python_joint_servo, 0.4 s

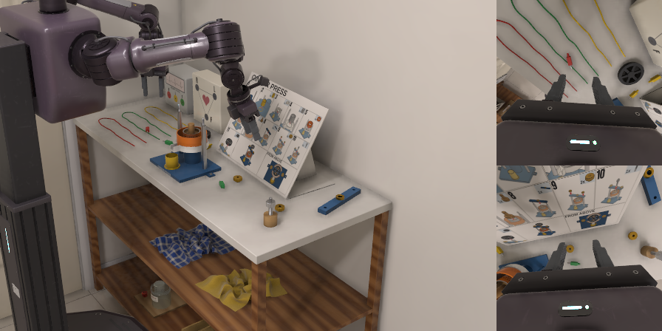R joints 109 47 -123 105 -61 -10 -21, 540 -250 179, 31 -8 -95, -24 -97 0, 48. L joints 103 43 -124 81 -67 13 -13, 547 308 151, 0 0 -100, 64 -77 0, 48. Torso joints 816. Base. Camera -760 -1754 1040, 58 68 -44, 76 -65 0
right.servo_j([1.897, 0.825, -2.152, 1.828, -1.072, -0.180, -0.364])
right.gripper.move(0.048)
left.servo_j([1.805, 0.756, -2.164, 1.415, -1.167, 0.233, -0.227])
left.gripper.move(0.048)
torso.move(0.816)
base.move(0.000, 0.000, 0.000)

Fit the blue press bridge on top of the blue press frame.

right.servo_j([1.787, 1.073, -2.134, 1.720, -0.906, -0.202, -0.841])
left.servo_j([1.805, 0.755, -2.165, 1.413, -1.167, 0.233, -0.227])
